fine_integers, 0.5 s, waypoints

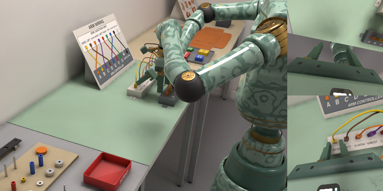R 580 13 75, 70 0 -71, 1 -100 1, 27. L 408 221 180, -1 -1 -100, -1 -100 1, 75. Base. Camera 80 1361 729, 30 -84 -45, -93 -37 7
57966,1325,7535,29052,120,11872,2685,40763,22068,18021,31337,-98,-193,7504,0,0,0

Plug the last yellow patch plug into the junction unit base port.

55729,-3870,15535,30435,111,7911,3922,40712,22072,18027,31345,-106,-176,11000,-6,-40,1
